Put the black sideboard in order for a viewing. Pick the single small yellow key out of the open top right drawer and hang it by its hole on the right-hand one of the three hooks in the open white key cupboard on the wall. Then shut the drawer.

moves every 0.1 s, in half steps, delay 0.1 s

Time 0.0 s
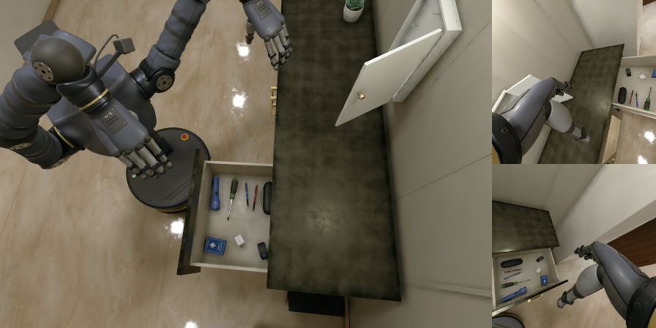C569 R441634310500600500565500424096t515488623i521606624m504606625r487607622l472604602e358631323 L503649384500600500435500576096t515512623i521394624m504394625r487393622l472396602e456651455

hold
Rm500498500
Ri498500500m500481499r500489501l500498501
Ri496500500m500456485r500458494l502476507
Ri495500500m502446462r502437467l506446496
Rm502461457r503452448l507440467
Ri498500500m502484471l505464455
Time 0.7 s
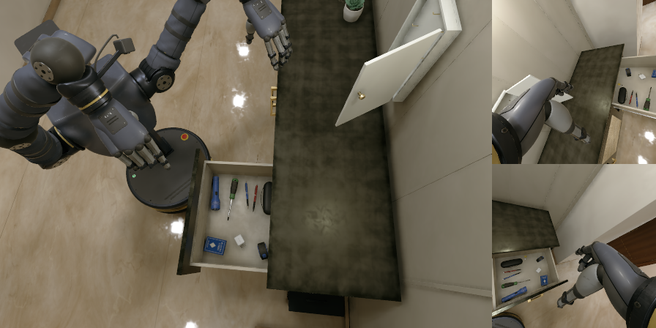C569 R441634310500600500565500424075t515488623i516605624m505551598r489548600l476560604e358631323 L503649384500600500435500576096t515512623i521394624m504394625r487393622l472396602e456651455

Rl501491466
Rm500499494l500501485
Rm500500495r500500498l500501496
Rr500500496l500501498 Lt507496501i500497499m500499500
Rr500501497 Lt537474501i501491496m500491499r500496499
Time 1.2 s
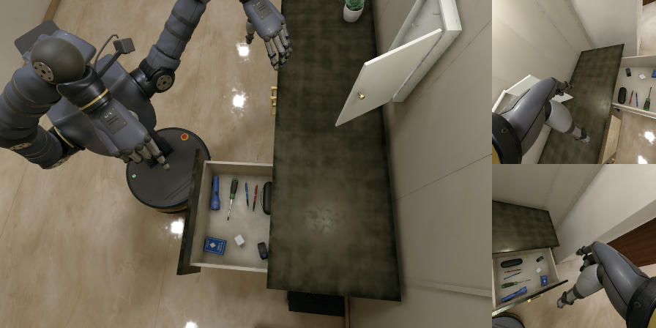C569 R441634310500600500565500424071t515488623i515606624m506543575r490540569l479539561e358631323 L503649384500600500435500576096t515512623i521394624m504394625r487393622l472396602e456651455

Rr500500498 Lt557443487i503475486m500478495r499487495l497496497
Rr500500499 Lt548419466i505470479m500462483r497472485l494491493
Lt508415454i504474478m500466480r496470480l490484486
Lt485442465i503485485m500480484r496480485l491484485
Lt480471483i501495495m500492492r498491492l495493493
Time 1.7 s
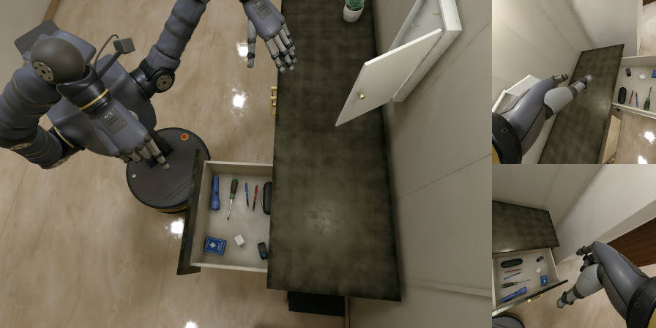C569 R441634310500600500565500424072t515488623i515606624m506543574r490540566l478539560e358631323 L503649384500600500435500576043t575415585i526363604m504352607r484361604l464385594e456651455

Lt489491496i501497497m501499499l498498497
Lt494502506i501506505m500524517r500511509l499502501
Lt491511513i502517513m501582518r503560522l502526514
Lt484517515i502523516m501605477r507599493l511566505
Lt476518511i502517510m501575440r507585450l516576470
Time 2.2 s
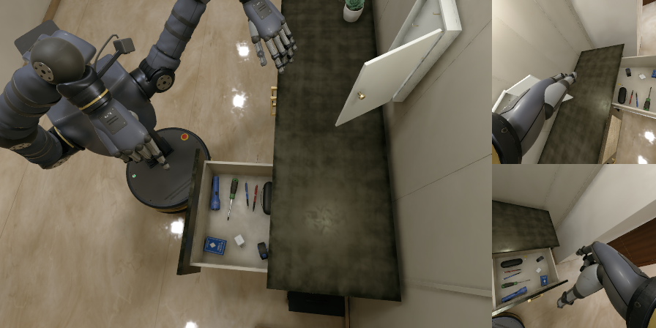C569 R441634310500600500565500424072t515488623i515606624m506543574r490540566l478539560e358631323 L503649384500600500435500576000t553406587i528373612m505409626r484399621l463400603e456651455

Lt483511505i501510505r505539440l511547450
Lt492506502i500507504l507512464
Lt499503501
Lr500500497l501499495
Lt500501500l500500498
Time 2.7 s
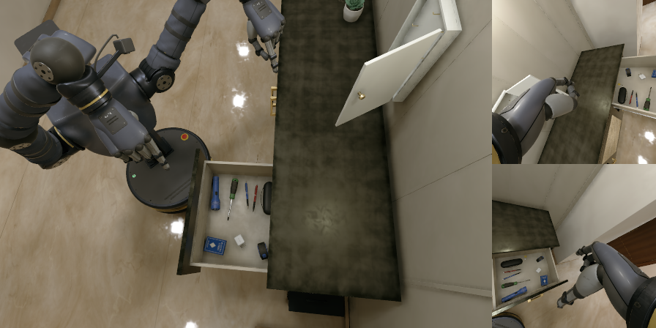C569 R441634310500600500565500424072t515488623i515606624m506543574r490540566l478539560e358631323 L503649384500600500435500576000t533421595i529389621m505460564r490462560l478463558e456651455

Li500501500l500500498e487490502
Ll500499499e480482503
L500506503l500499499
L508528514
L519556526
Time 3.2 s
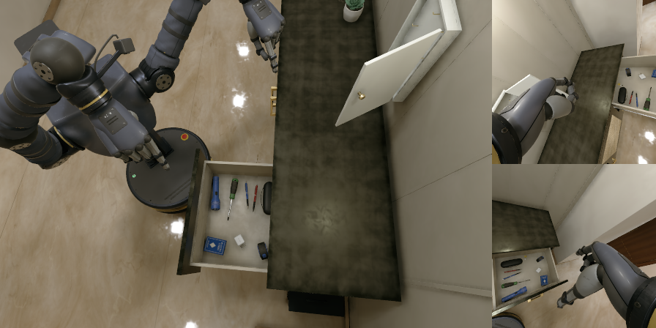C569 R441634310500600500565500424072t515488623i515606624m506543574r490540566l478539560e359631323 L503650384500600500435500576000t533421595i529390622m505460564r490463559l478462555e454649455

L527582532
L528596534
L523604528
L519606518500498500500
L514608505502496499500
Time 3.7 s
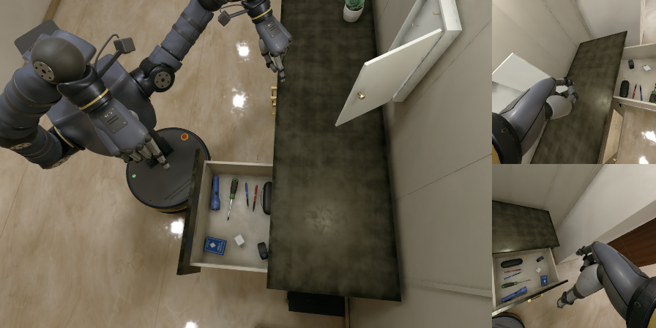C569 R441634310500600500565500424072t515488623i515606624m506543574r490540566l478539560e359631323 L510675392500600500435500576000t533421595i529390622m505460564r490462559l478462555e460669466

L508608491502496499500
L499602476e559648458
L494594462502496499500e551642441
L488592451502492499500e526602455
L479586438502492499500e509556476
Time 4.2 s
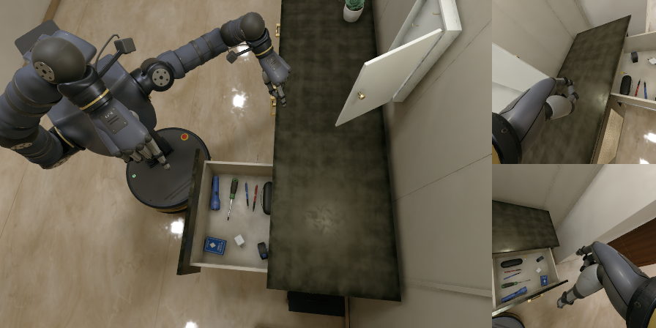C569 R442634310500600500565500424072t515488623i515606624m506543574r490540566l478539560e359631323 L511703386501600500432501573000t533421595i529390622m505460564r490462559l478462555e473706460

L470574427502494499500e506516488
L468566421502494499500e513504478
L468560414502492499500e526524448
L466554408500492500500e531552419
L461546404499492498500
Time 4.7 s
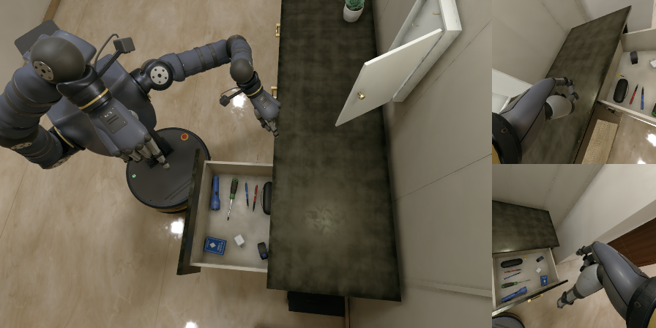C569 R441634310500600500565500424072t515488623i515606624m506543574r490540566l478539560e359631323 L503722366502600502427500569000t533421595i529390622m505460564r490462559l478462555e477715451

L458542404500492497500
L459540406500492497500
L461544404502490499500
L462550406502488499500e507518410
L464554409500488497500e500514417
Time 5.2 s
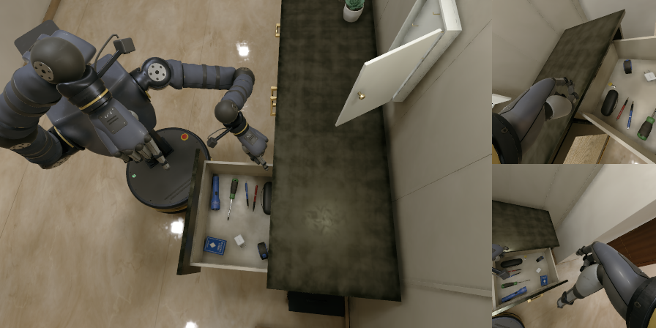C569 R441634310500600500565500424072t515488623i515606624m506543574r490540566l478539560e358630323 L492734339503600503422501562000t533421595i529390622m505460564r490462559l478462555e482729423

L466558415500486497500e490526417
L467564417500484497500e481532412
L471572419502480496500e476534418
L475578424501478494500
L478584431501476494500
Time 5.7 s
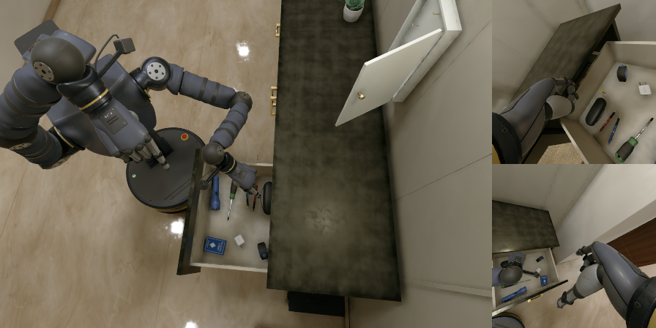C569 R441634310500600500565500424072t515488623i515606624m506543574r490540566l478539560e358630323 L483752316506600505413502549000t533421595i529390622m505460564r490462559l478462555e479735400

L481590439502474493500
L489596448502472493500
L493600458502470493500
L498606467502468493500e456532455
L504604475502468493500e459526458
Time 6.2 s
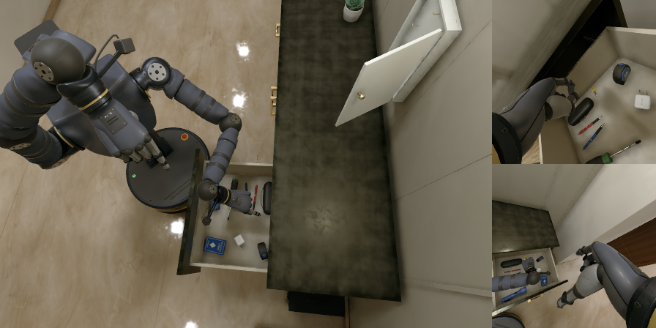C569 R441634310500600500565500424072t515488623i515606624m506543574r490540566l478539560e358630323 L480777302509599510403507524000t533421595i529390622m505460564r490463559l478462555e468746383

L506590485501472494500
L506568495502478496500
L504538499500488497500
hold
hold
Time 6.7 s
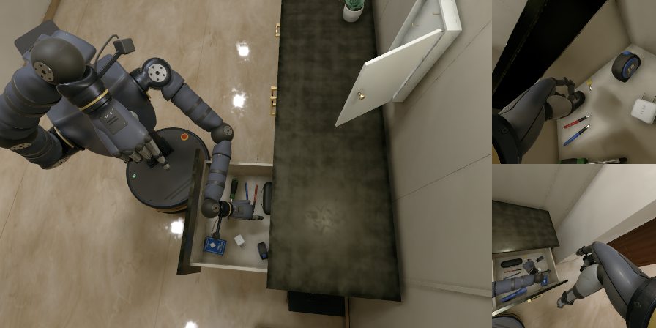C569 R441634310500600500565500424072t515488623i515606624m506543574r490540566l478539560e359631323 L481796299511598514401511505000t533421595i529390622m505460564r490463559l478462555e459751375

L500498500500500500500
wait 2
Le513484498
Le525468496
Le526462495
L500500500e525462494
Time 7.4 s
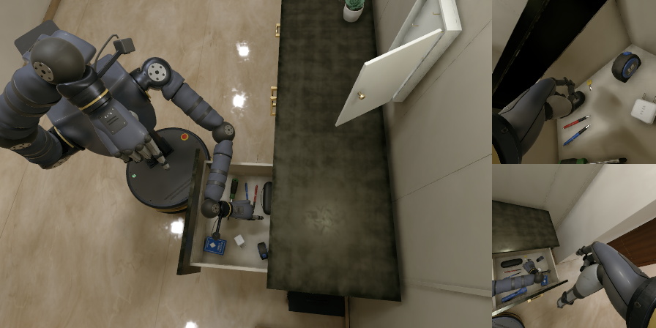C569 R441634310500600500565500424072t515488623i515606624m506543574r490540566l478539560e359631323 L481796299511598514401511505000t533421595i529390622m505460564r490463559l478462555e461748374

Le522464493
hold
hold
hold
L517512502
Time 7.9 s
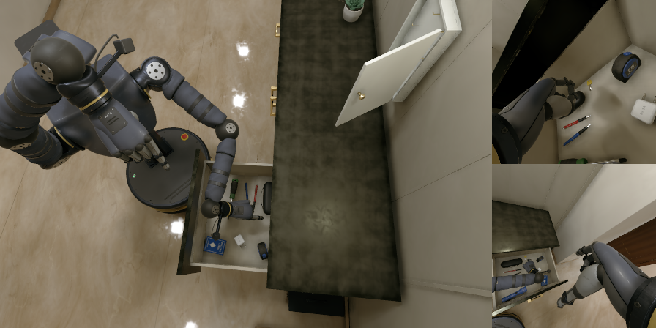C569 R441634310500600500565500424072t515488623i515606624m506543574r490540566l478539560e359631323 L481796299511598513401511505000t533421595i529390622m505460564r490462559l478462555e465741373

L537526502
R500500500 L552538503
L560546503
L560554503e494504495
L551560501e489506488
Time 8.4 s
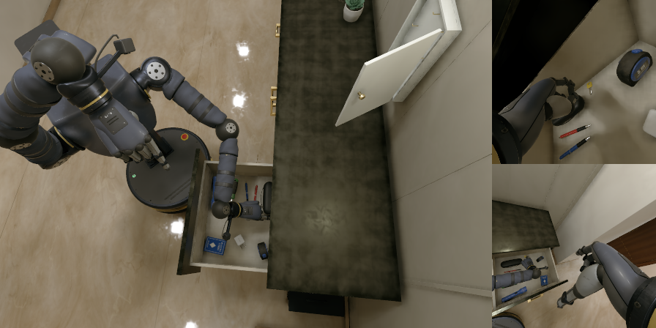C569 R441634310500600500565500424072t515488623i515606624m506543574r490540566l478539560e359631323 L492804300511598514401510505000t533421595i529390622m505460564r490463559l478462555e465742374

L537558502
L521552502
L508540501
L503526500
L500514500
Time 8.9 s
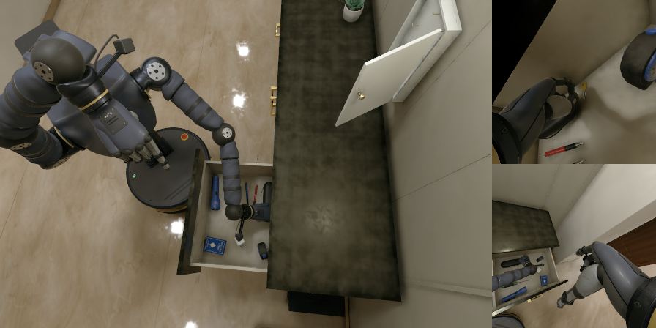C569 R441634310500600500565500424072t515488623i515606624m506543574r490540566l478539560e359631323 L501818300511598514401510505000t533421595i529390622m505460564r490463559l478462555e461745371

L500504500500498500500
hold
hold
L499500498
L499502496
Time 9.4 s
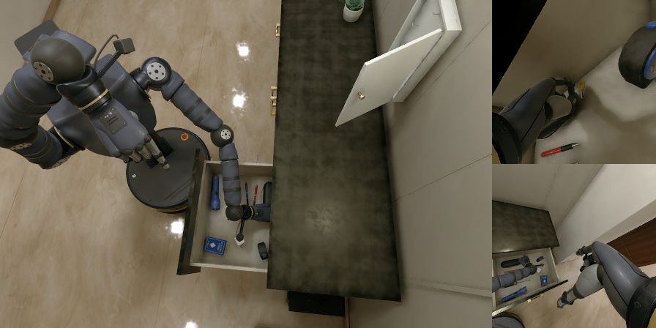C569 R441634310500600500565500424072t515488623i515606624m506543574r490540566l478539560e359631323 L501820300511598514401510504000t533421595i529390622m505460564r490463559l478462555e460746370

L498504491
L499506488498502501500
L500506490
L500506493
L498504491
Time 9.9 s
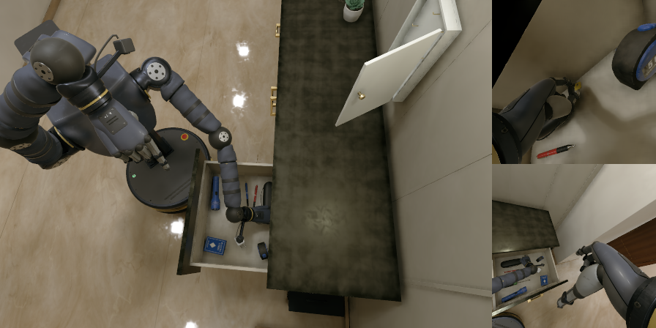C569 R441634310500600500565500424072t515488623i515606624m506543574r490540566l478539560e359631323 L501821298510599513401510505000t533421595i529390622m505460564r490463559l478462555e458746368

L500506493
L500510497
L500512500
L500512500
L500514503i500501500
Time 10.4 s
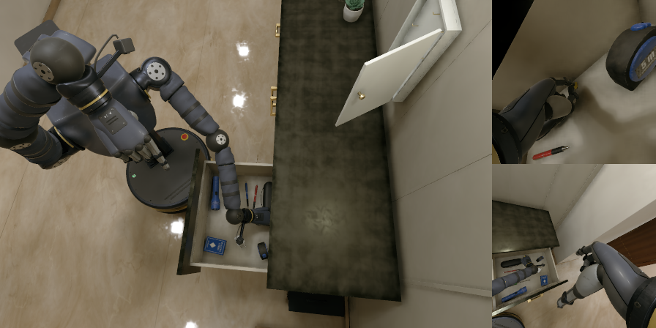C569 R441634310500600500565500424072t515488623i515606624m506543574r490540566l478539560e359631323 L501823296511599513401510505000t533421595i529389621m505460564r490463559l478462555e455746365

L500516503
L500500500
hold
Li500505502
Li500505502
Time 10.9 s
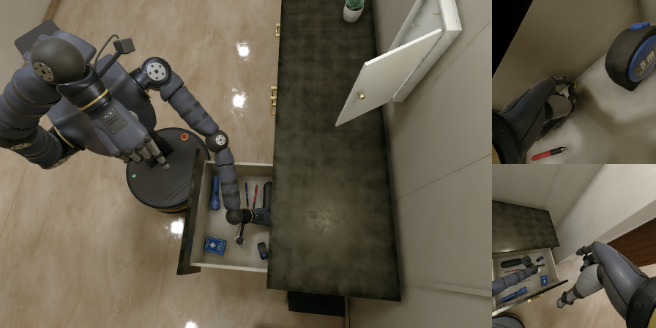C569 R441634310500600500565500424072t515488623i515606624m506543574r490540566l478539560e359631323 L501823296511599513401511505000t533421595i529388620m505460564r490463559l478462555e455746365

hold
Li500506502
hold
L494502505501504502500
L485504506501508502500
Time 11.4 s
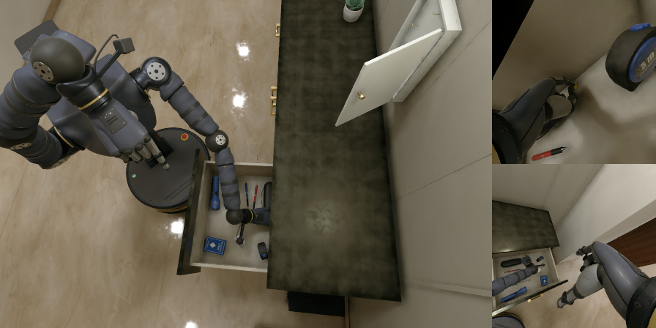C569 R441634310500600500565500424072t515488623i515606624m506543574r490540566l478539560e359631323 L501823296511599513401511505000t533421595i529390621m505460564r490463559l478462555e455746364

L474504509501516502500
L464504512502524503500i500505502
L461504514502528503500
L461504514501528502500
L461504514501528502500
